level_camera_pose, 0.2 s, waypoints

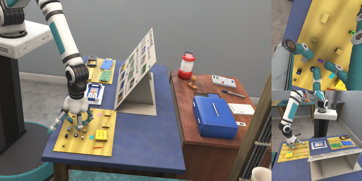R -168 763 959, -3 100 4, 87 5 -49, 34, tips 0 -24 132, 113 -37 129, 15 21 133, -15 21 133, -113 -36 129. Base. Camera 786, 6 51 86, 99 -12 0
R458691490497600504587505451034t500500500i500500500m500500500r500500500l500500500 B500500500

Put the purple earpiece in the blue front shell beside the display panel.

R459691489497600505570505429026t500502500m499498500r502498500l501500501
